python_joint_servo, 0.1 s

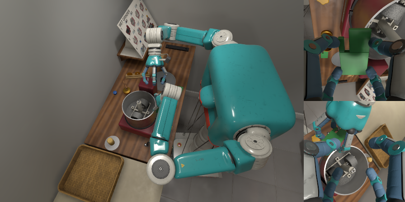R joints 65 47 -33 116 101 -77 79, 385 -58 1254, 0 71 -71, 100 0 0, 60, tips 0 -36 123, 37 0 123, 0 37 123, -37 0 123. L joints 81 33 -63 121 75 -85 -35, 355 0 1135, 21 -28 -94, 74 67 -4, 60, tips 0 36 123, 37 0 123, 0 -37 123, -36 0 123. Torso joints 577. Base. Camera 343 433 1885, 7 -52 -85, -100 -5 -5
right.servo_j([1.139, 0.820, -0.580, 2.029, 1.766, -1.346, 1.380])
right.gripper.move(0.060)
right.move_thumb(0.000, -0.036, 0.123)
right.move_index(0.037, 0.000, 0.123)
right.move_middle(0.000, 0.037, 0.123)
right.move_ring(-0.037, 0.000, 0.123)
left.servo_j([1.411, 0.571, -1.105, 2.112, 1.310, -1.488, -0.611])
left.gripper.move(0.060)
left.move_thumb(0.000, 0.036, 0.123)
left.move_index(0.037, 0.000, 0.123)
left.move_middle(0.000, -0.037, 0.123)
left.move_ring(-0.036, 0.000, 0.123)
torso.move(0.577)
base.move(0.000, 0.000, 0.000)

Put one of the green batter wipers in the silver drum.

right.move_middle(0.000, 0.037, 0.122)
left.servo_j([1.359, 0.642, -1.002, 2.081, 1.398, -1.404, -0.701])
left.gripper.move(0.046)
left.move_thumb(0.000, 0.023, 0.120)
left.move_index(0.018, 0.002, 0.118)
left.move_middle(0.003, -0.020, 0.119)
left.move_ring(-0.020, 0.002, 0.118)
